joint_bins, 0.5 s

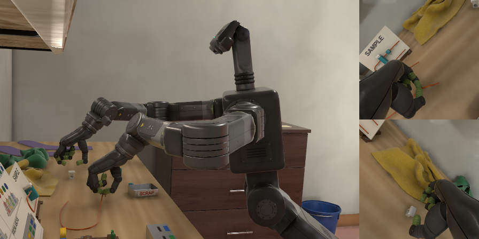R joints 92 12 -80 77 -122 63 -143, 621 65 43, 3 3 -100, 86 52 4, 19, tips 17 23 106, 17 70 108, 7 44 74, -10 40 66, -21 39 60. L joints 94 76 -90 133 50 -74 72, 445 295 26, 0 1 -100, -99 -15 0, 0, tips 17 -39 107, 19 -52 108, 7 -45 64, -10 -42 57, -22 -41 52. Torso joints 177. Camera 136 1399 390, 9 -99 -12, -99 -10 5

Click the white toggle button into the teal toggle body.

118 128 127 127 117 122 129 28 129 132 128 129 122 128 128 128 128 128 128 128 128 128 128 128 128 128 128 128 128 128 0 128 128 128 128 128 128 128 128 128 128 128 128 128 128 128 128
